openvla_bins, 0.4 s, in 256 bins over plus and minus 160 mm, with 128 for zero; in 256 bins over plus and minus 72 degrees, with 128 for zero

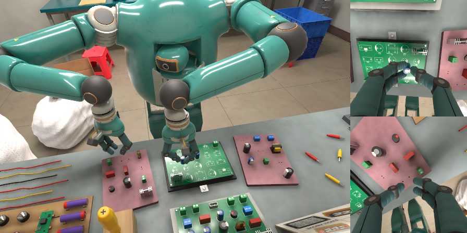R -186 107 664, 3 73 68, -95 -20 25, 17, tips 0 -17 145, 12 17 146, -12 17 147. L 19 124 623, 8 74 67, -98 18 -7, 5, tips 0 11 145, 12 -11 146, -12 -11 146. Base. Camera 594, -4 -74 -67

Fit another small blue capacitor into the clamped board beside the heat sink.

103 134 128 127 117 118 34 128 128 128 128 128 128 128 128 128 110 143 139 128 128 128 0 128 128 128 128 128 128 128 128 128 128 128 128
